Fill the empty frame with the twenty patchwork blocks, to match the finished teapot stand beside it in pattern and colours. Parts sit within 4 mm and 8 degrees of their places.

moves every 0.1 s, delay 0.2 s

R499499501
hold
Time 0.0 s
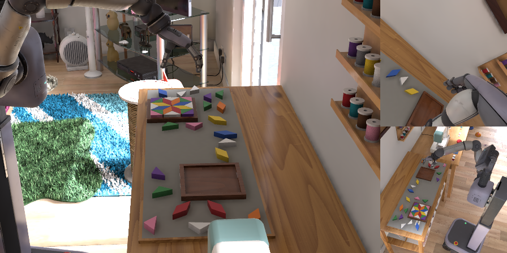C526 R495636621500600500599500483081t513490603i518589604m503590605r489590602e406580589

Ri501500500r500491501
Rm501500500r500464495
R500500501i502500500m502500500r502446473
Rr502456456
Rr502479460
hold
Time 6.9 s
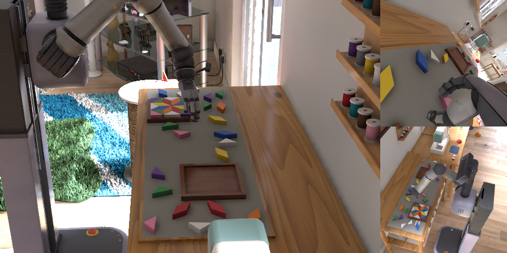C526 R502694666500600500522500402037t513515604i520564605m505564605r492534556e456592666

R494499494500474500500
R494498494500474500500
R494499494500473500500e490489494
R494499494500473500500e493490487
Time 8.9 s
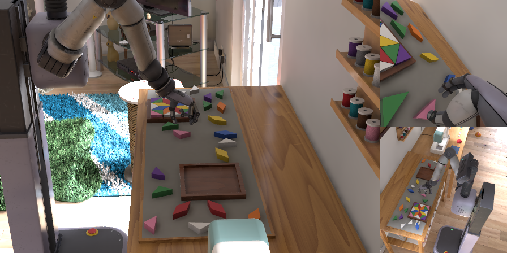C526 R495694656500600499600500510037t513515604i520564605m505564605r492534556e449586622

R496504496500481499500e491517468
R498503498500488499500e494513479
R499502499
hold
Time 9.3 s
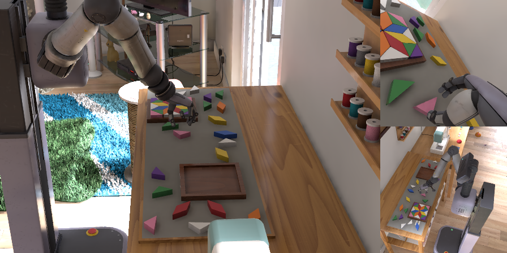C526 R494695654500600500594500535037t513515604i520564605m505564605r492534556e446592608

hold
hold
hold
R499498501500506500500e500501499
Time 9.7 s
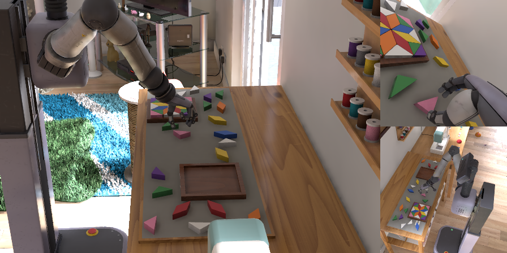C526 R493696654500600500592500540037t513515604i520564605m505564605r492534556e445594605

R499497501500513500500e501503497
R499497501500520500500
R500498501499523500500
R500499501499525500500
R501499501500526500500
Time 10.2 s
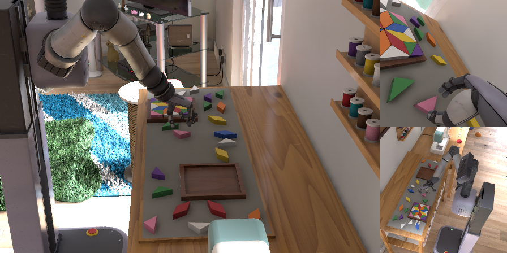C526 R493695654500600500595500530037t513515604i520564605m505564605r492534556e445594605

R503499501500526500500
R504499501500526500500
R505499502500526500500
R503500502500526500500
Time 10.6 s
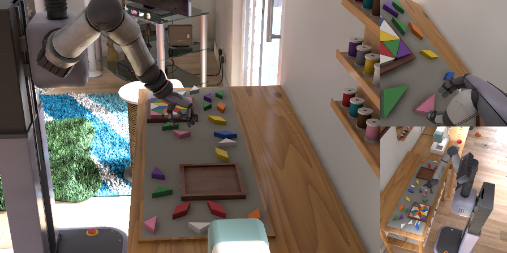C526 R494695654500600500600500503037t513515604i520564605m505564605r492534556e448595607

R501500502500526500500
R499500501500526500500
R497499501499526500500
R495499501499526500500
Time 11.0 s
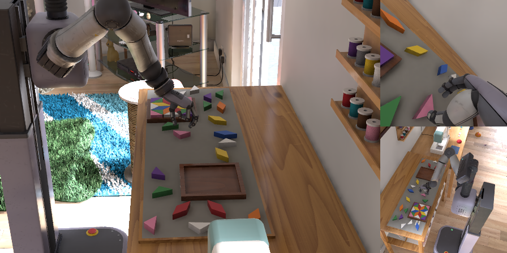C526 R495695654500600500597500475037t513515604i520564605m505564605r492534556e453595612

R495499500499526500500
R495500500500526500500
R497500500500526500500
R498500500500526500500
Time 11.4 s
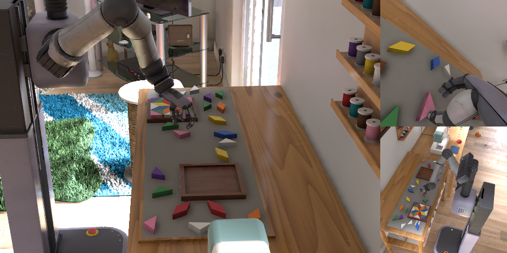C526 R494695654500600499586500449037t513515604i520564605m505564605r492534556e456595618

R499499501500526500500
R499499501500526500500e507500519
R499499501500526500500
R499500501499526500500
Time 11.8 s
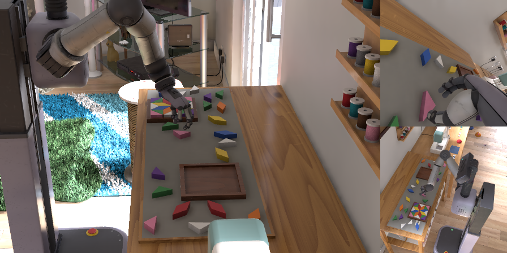C526 R493695653500600500569500427037t513515604i520564605m505564605r492534556e459596622

R499499501499526500500
R499499501500526500500
R499499501500526500500
R499500500500526500500e507508505
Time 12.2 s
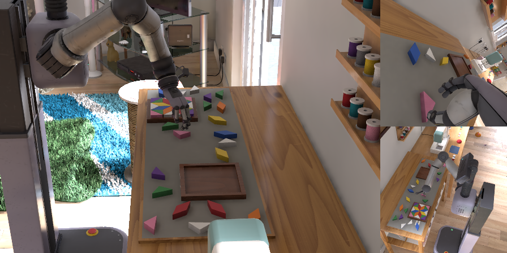C526 R493695654500600500546500411037t513515604i520564605m505564605r492534556e461597628

R500500500500526500500
R500500501500526500500
R500499501500526500500
R499499501500526500500
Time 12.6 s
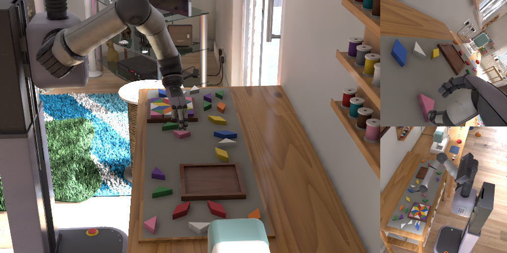C526 R493695653500600500519500402037t513515604i520564605m505564605r492534556e463599630

R499501501500523500500e506509502
R499503500500519500500
R500503500500512500500
hold
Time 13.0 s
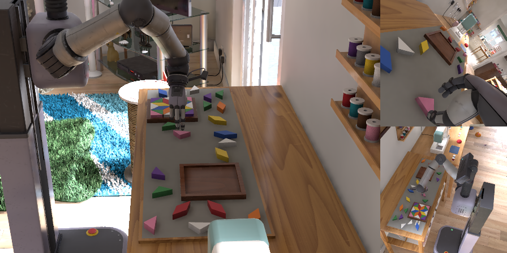C526 R493695653500600500492500400037t513515604i520564605m505564605r492534556e465601632

hold
R499499501
hold
hold
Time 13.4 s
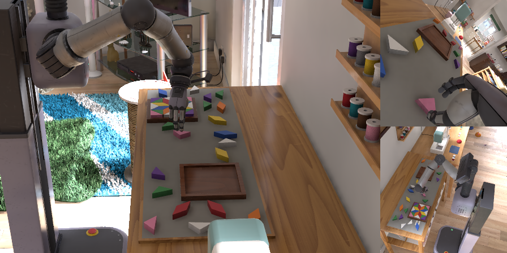C526 R493696653500600500481500402037t513515604i520564605m505564605r492534556e466602632

hold
R500507501
R500514500
R500518500
R499517500
R499512501
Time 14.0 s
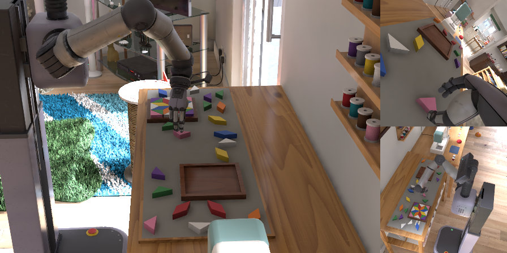C526 R493697653500600500481500402037t513515604i520564605m505564605r492534556e467603632

R499507501
hold
hold
hold
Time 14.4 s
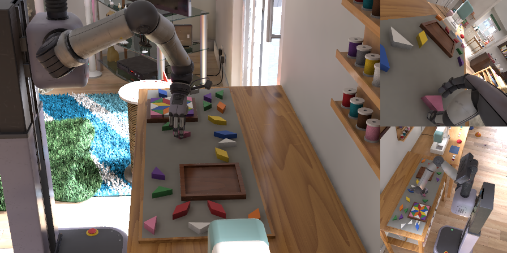C526 R493702653500600500481500402037t513515604i520564605m505564605r492534556e468606634

hold
Rt500506500i500495500m500495500
hold
Ri500495500m500495500
Rt500504500i500495500m500495500
